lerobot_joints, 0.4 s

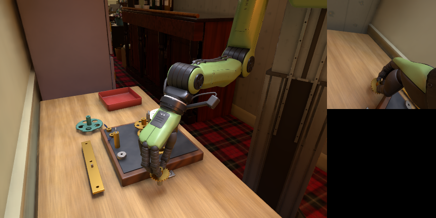R joints 9 -1 89 -60 -1, 549 -150 72, 3 0 -100, 100 1 3, 6, tips 15 36 124, 24 59 126, 6 54 124, -10 40 60. Torso joints 818. Base. Camera 848 125 430, -67 -59 -44, -66 75 1
{"j1.pos": 9.4, "j2.pos": -0.6, "j3.pos": 89.4, "j4.pos": -60.2, "j5.pos": -0.9, "grip.pos": 6, "thumb_x.pos": 14.7, "thumb_y.pos": 36.1, "thumb_z.pos": 123.7, "index_x.pos": 24.5, "index_y.pos": 58.9, "index_z.pos": 125.5, "middle_x.pos": 6.2, "middle_y.pos": 54.4, "middle_z.pos": 124.3, "ring_x.pos": -9.8, "ring_y.pos": 40.3, "ring_z.pos": 59.7, "t1.pos": 817.6, "forward.pos": 0.0, "left.pos": 0.0, "turn_left.pos": 0.0}

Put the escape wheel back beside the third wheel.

{"j1.pos": 6.5, "j2.pos": 3.1, "j3.pos": 103.2, "j4.pos": -71.2, "j5.pos": 5.2, "grip.pos": 0, "thumb_x.pos": 16.5, "thumb_y.pos": 48.7, "thumb_z.pos": 119.7, "index_x.pos": 22.3, "index_y.pos": 49.4, "index_z.pos": 121.8, "middle_x.pos": 6.0, "middle_y.pos": 51.1, "middle_z.pos": 122.5, "ring_x.pos": -9.9, "ring_y.pos": 41.7, "ring_z.pos": 56.4, "t1.pos": 817.6, "forward.pos": 0.0, "left.pos": 0.0, "turn_left.pos": 0.0}
